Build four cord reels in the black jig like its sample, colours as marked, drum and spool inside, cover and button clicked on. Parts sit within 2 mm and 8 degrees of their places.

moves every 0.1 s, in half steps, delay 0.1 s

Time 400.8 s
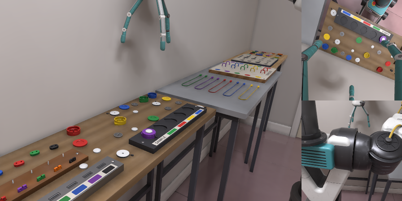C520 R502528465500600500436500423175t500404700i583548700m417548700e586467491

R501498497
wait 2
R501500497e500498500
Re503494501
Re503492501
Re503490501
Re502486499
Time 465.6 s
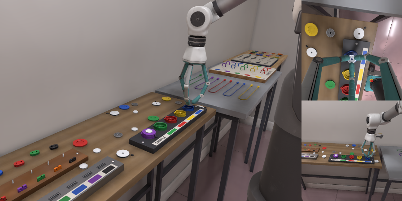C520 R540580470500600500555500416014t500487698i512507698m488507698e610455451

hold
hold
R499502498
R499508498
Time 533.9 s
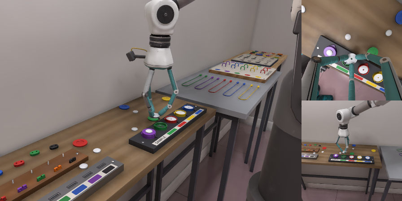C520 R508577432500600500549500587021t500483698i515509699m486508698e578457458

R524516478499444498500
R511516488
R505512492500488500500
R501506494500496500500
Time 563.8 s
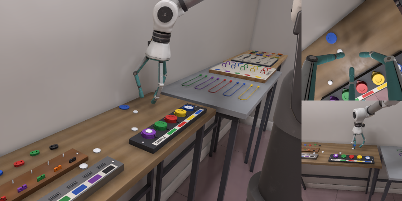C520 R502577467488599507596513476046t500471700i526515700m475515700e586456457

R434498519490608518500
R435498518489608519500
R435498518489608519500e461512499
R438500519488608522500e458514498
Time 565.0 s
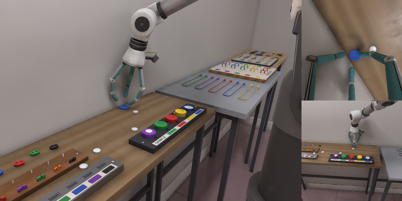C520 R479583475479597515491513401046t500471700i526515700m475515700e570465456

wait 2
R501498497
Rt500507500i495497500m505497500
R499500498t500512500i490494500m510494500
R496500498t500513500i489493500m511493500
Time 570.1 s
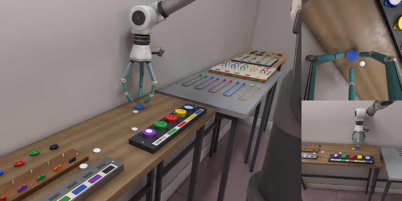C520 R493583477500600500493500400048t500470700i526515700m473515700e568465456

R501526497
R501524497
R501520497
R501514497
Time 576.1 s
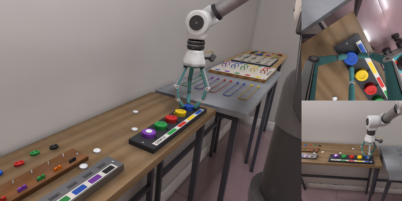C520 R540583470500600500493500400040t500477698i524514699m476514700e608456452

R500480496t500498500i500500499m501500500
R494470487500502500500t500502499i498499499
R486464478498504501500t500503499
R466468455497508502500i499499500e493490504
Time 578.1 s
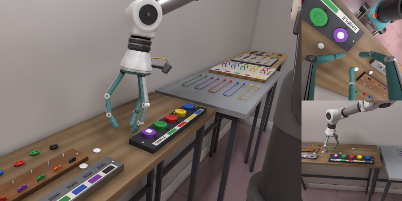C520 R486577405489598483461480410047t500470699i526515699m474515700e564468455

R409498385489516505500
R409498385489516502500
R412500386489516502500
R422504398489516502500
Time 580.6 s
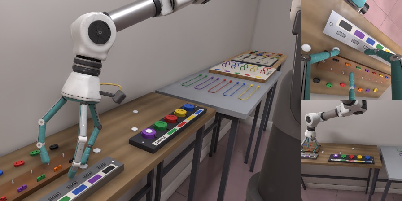C520 R458584370483595474447469421080t500454699i540523699m460523700e535482441

R505508504
R511504510
R520504520t500498501
R529502526t500496501
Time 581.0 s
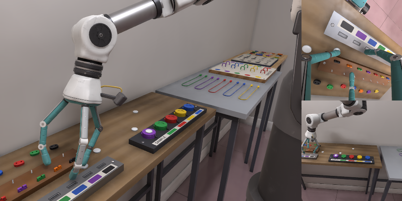C520 R459585371483595474447469421078t500457699i540523699m460523700e535483441

R534502530t500495501
R535502532t500494501
R535502532t500493501
R536504534
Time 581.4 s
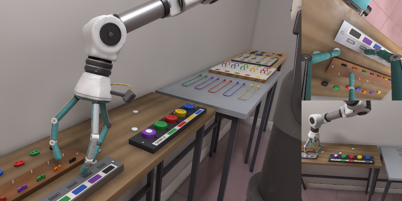C520 R463585376483595475447469421078t500457699i540523699m460523700e541482444

R536504534t500493500e543488522
R536504534t500493500
R537504535t500492500
R535504532
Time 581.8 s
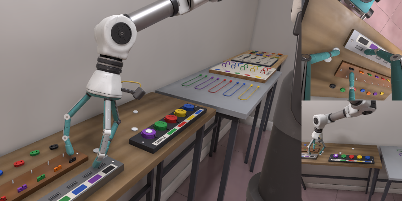C520 R469585382483595475447469421079t500455699i540523699m460523700e547480447

R533504529t500493501
R526502521
R518494512
R510488505
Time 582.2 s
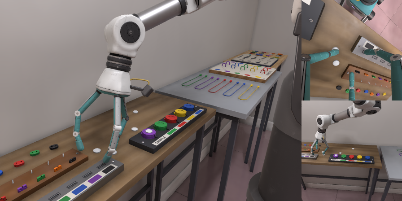C520 R473585387483595475447470421081t500453699i540523699m460523700e552478449

R506486501t500496501
Rt500499500
Rt500504500
Rt500505499
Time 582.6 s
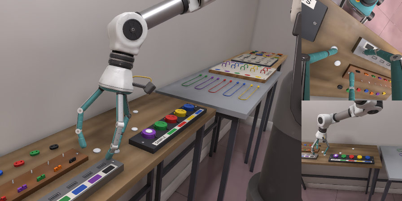C520 R474583388483595474447469421084t500448700i540523699m460523700e554477450

Rt500504499
hold
R500492496503500498500i501501500m499500500
R498480494510500493500t500499500
R496468493518500488500
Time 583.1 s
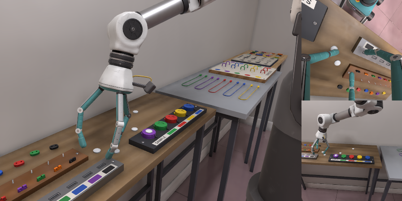C520 R474583388483595474447469421081t500453699i540523699m460523700e554477450

R494464494527500483500i501500500
R490466499532500479500
R485474507535500477500
R485484510532500479500e419476474
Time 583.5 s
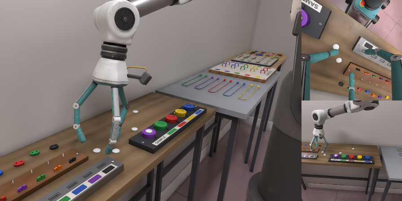C520 R474578388491599486445484418082t500452699i541524699m459523700e545473449

hold
R497494502
hold
hold
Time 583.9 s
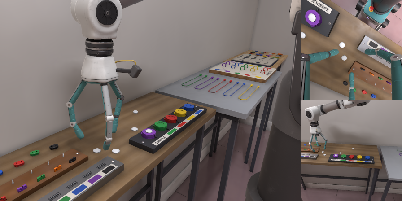C520 R472577390500600500444500417082t500452699i541524699m459523700e534471445

hold
hold
Rt500493502i506504502m494504501
Rt500477503i520512503m480512503
Rt500468502i533519501m467519501
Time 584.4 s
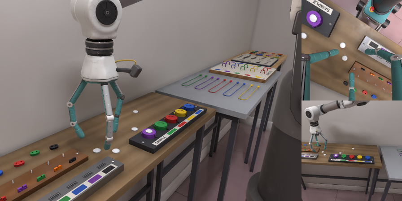C520 R473576391500600500444500417086t500450700i543525700m457524700e534470445

Rt500468499i533519498m467519498
Rt500475497i521512497m479512497
hold
hold
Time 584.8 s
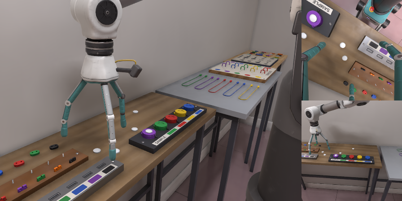C520 R473576391500600500444500417173t500409701i581547700m419547700e534470445

Rt500499500
R499498498t500503500i498498500m502499500
R498498501t500509500i493496500m507496500
R496498505t500512500i490494500m510495500
R495498508t500512500i491495500m509495500
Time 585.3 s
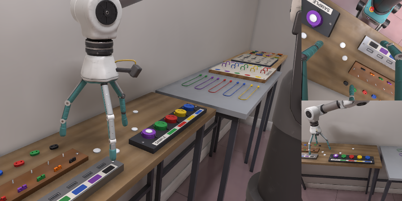C520 R473576391500600500444500417171t500408700i580546700m420546700e534470445

R494498509t500512500i491495500m509495500
R494498509t500511500i491495500m509495500
R494498509t500511500i491495500m509495500
R494498509t500512500i491495500m509495500
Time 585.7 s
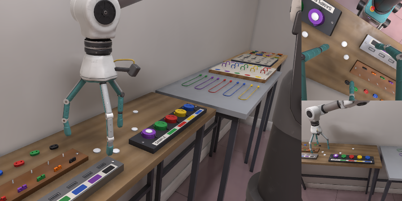C520 R472576392500600500444500417140t500425700i567538700m433539700e534470445

R494498509t500511500i491495500m509495500
R494498509t500511500i491495500m509495500
R494498509t500512500i491494500m509495500
R494498509t500512500i490494500m509494500
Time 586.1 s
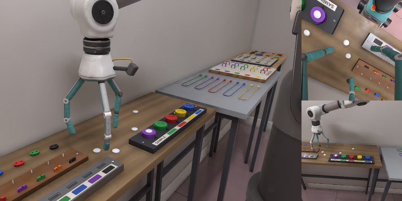C520 R470576394500600500444500417112t500440700i555532700m445532700e535470446

R494498509t500512500i490494500m509494500
R494498509t500512492i490494500m510494500
R494500509500502500500t500512481i490494495m510494498
R496514505500512500500t500512470i490494484m510494487
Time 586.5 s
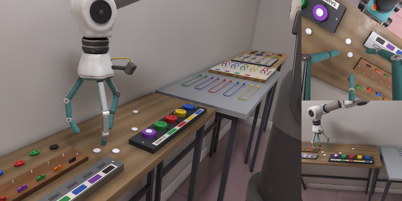C520 R469576396500600500444500417081t500458697i542524700m457525700e535470446

R498530501498524501500t500511478i490494474m510494476
R502554499498538504500t500511489i490495475m510495472
R502568499496548505500t500504498i491495485m509495482
R502562499496538505500t500504499i492496494m509495492
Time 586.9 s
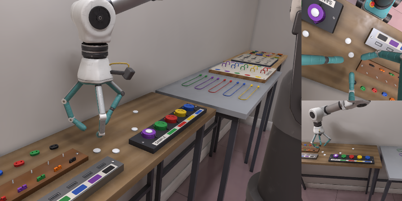C520 R469581397499600499435499424046t500474668i526515673m473516675e536473445

R501544497t500506498i497498497m503498497
R501522497t500513494i491495494m510494494
R501508497500504500500t500501499i498499499m503498499
Rt500495503i501500503m500500503
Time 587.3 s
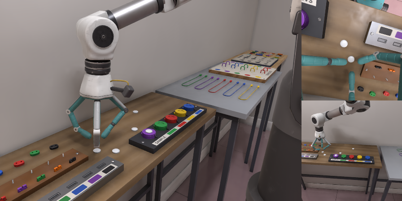C520 R469589397497600498424496435026t500483665i518510665m482510665e537478444

Rm496502504
hold
hold
R501506497e497498499
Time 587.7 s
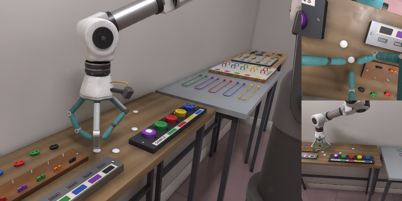C520 R469590397498600498423497436030t500478668i518510668m482510668e537479443

R500516496
R498522497
R500524496
R502524499
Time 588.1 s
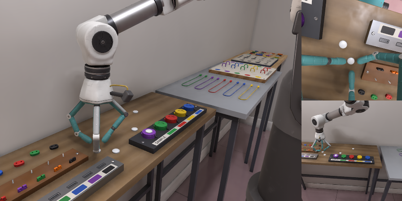C520 R469592397498600497423497436030t500478668i518510668m481510668e536479443

R502524499
R502520499
R501516497
hold
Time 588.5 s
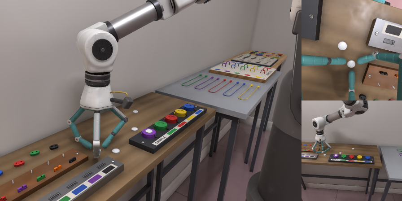C520 R469597397498600498423497436030t500478668i518510668m481510668e536481442

hold
hold
Rt500503500i497499500m503499500
Rt500505500i495498500m505498500
Rt500505500i495498500m505497500
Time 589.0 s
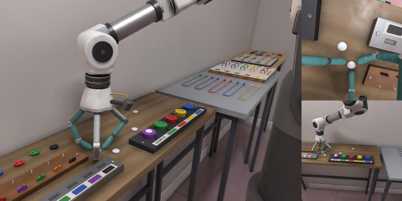C520 R469597397498600498423497436029t500479667i518510668m482510668e536482441

Rt500505500i495497500m504497500
Rt500505500i496497500m504497500
Rt500505500i496497500m505497500
Rt500501500i499499499m501499499
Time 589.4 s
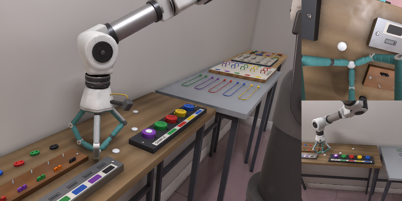C520 R469597397498600498423497436015t500486667i512507668m487507668e536482441

Rt500503497i495497496m505497496
hold
hold
R501496497t500504499i494497497m506497497
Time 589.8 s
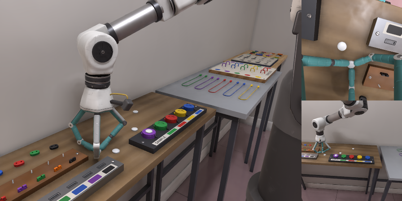C520 R469597397498600498423497436013t500487666i511506667m488507667e536482441

Rt500504498i493497496m507496496
R499494498t500505498i492497496m508496496
R499494498t500506497i491496496m509495495
R501492497
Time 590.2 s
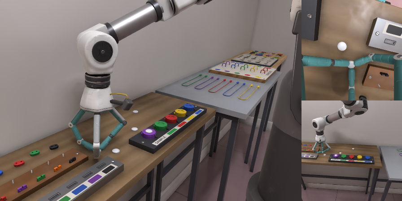C520 R469597397498600498423497436013t500487666i511506667m488507667e536482441

Rt500507496i490495494m511494494
R502494499
R502494499t500508496i488494493m512494493
hold
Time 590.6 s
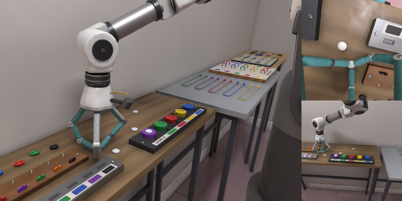C520 R469596397498600498423497436013t500487666i511506667m488507667e536482442

R501494497
hold
hold
hold
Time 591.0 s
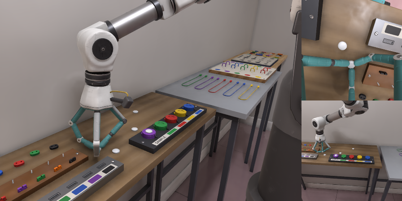C520 R469596397498600498423497436013t500488666i511506667m488507667e536481442

R501496497t500509494i486493491m514492491
R501494497t500512493i483492489m517491489
R501486497i482491489m518490489
R502478499t500513493i482491488m519490488
R502466499t500513492i481490487m519489487
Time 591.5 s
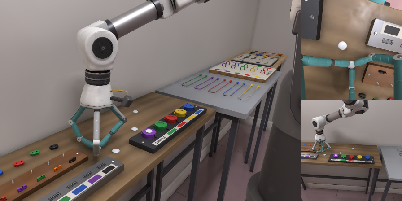C520 R469595397497600498423496436013t500488666i511506667m488507667e536481442

R507456503t500514492i480490487m520489487
R525450517
R551450534502500499500
R574464552e573462543
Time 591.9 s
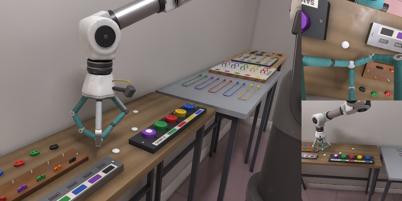C520 R471588399497600498423497436013t500488666i511506667m488507667e538478444

R586478559
R591492563501500497500
R594498563
R592498564502500496500
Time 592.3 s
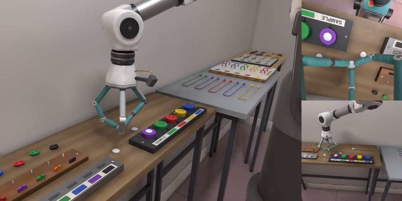C520 R484585409498600498423498436013t500488666i511506667m488507667e551472451

R593498566
R592498564e597472518
R594498563e597470513
R587498560502500499500e589472509
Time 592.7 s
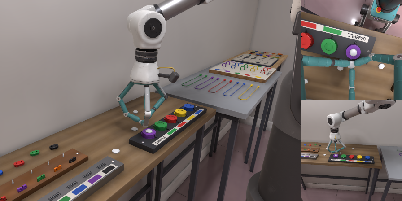C520 R500585420499600499423499436013t500488666i511506667m488507667e567469455

R577500553e581478504
R554506536502500499500e553488501
R531512518
hold
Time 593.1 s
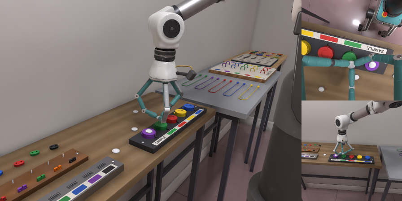C520 R511586428499600500423499436013t500488666i511506667m488507667e580464456

R503504501
R499500498502500499500
Ri479491486m521489486
hold
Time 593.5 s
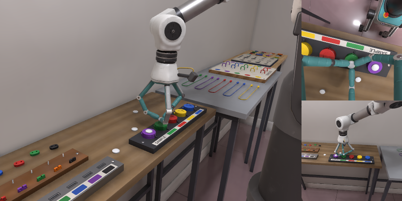C520 R512587429500600500423500436013t500488666i511507667m488507667e581465456

R501498497
R501502497t500511494i482492488m519491488
R501510497t500510495i483493489m517492489
R501516497t500509496i484493490m516492490
R500514496t500508496i485494491m515493491
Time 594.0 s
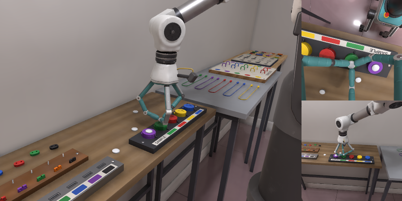C520 R512588429500600500423500436013t500488666i511507667m488507667e580465456

R500510496
Rt500507497m514493492
Ri486495492m514494492
hold
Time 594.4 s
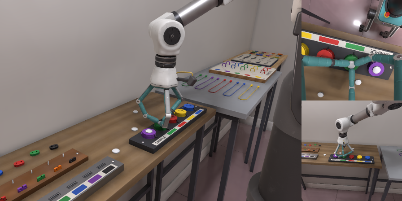C520 R512590429500600500423500436013t500488666i511507667m488507667e580466456

hold
Rt500503498i493497496m507497496
Rt500499500i499500500m501500500
Ri501500500m499500500
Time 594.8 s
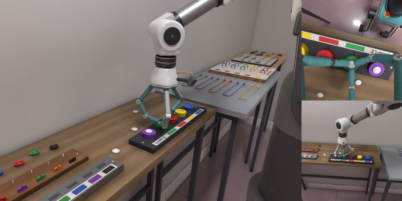C520 R512590429500600500423500436013t500488666i511507667m488507667e580466456

Rt500498500i502501500m498501500
Rt500497500
Rt500496500i504502500m497502500
Rt500497501m498501500
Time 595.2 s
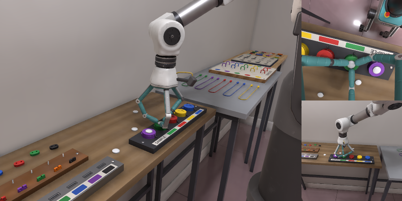C520 R512590429500600500423500436018t500485666i513508667m486508668e580466456

hold
R501496497
R501492497
R501486497
R501480497
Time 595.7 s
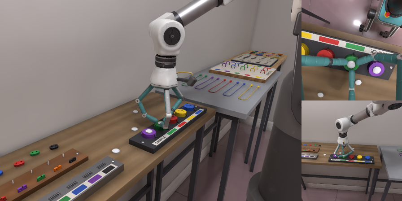C520 R512590429500600500423500436023t500482667i515509667m484509668e580466456

R501480497
hold
R501492497
hold
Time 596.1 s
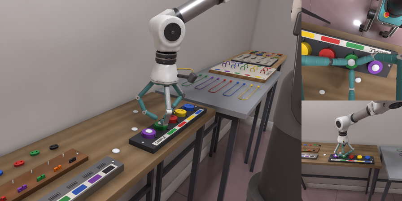C520 R512587429500600500423500436023t500482667i515509667m484509668e581465456

hold
hold
Rt500505500i496497500m504498500
hold
Rt500505500i496498500m504498500
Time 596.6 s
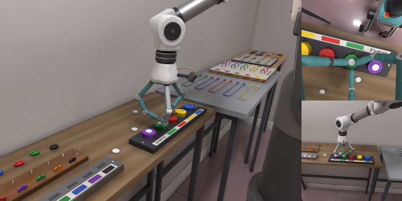C520 R512587429500600500423500436017t500486667i513507667m486508668e581465456

Rt500505500i495498500m504497500
Rt500505500i496498500m504497500
Rt500505500i496497500m504498500
Rt500505500i496497500m505498500
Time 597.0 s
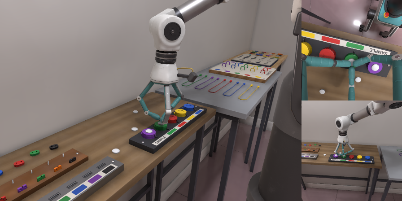C520 R512587429500600500423500436005t500492667i508505667m492504668e581465456

Rt500505500i496498500m505498500
R501502497i496498500m504497500
R502510496t500503498i496498498m503498498
R502516496t500504498i496497497m504497497
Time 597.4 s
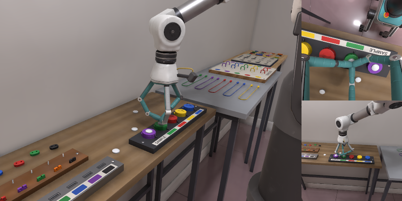C520 R512587429500600500423500436000t500495668i505503669m495504669e581465456

R502518496i496497497
R501518497
R501522497t500507496i491495495m508495495
R501528497t500515490i481489486m518489487
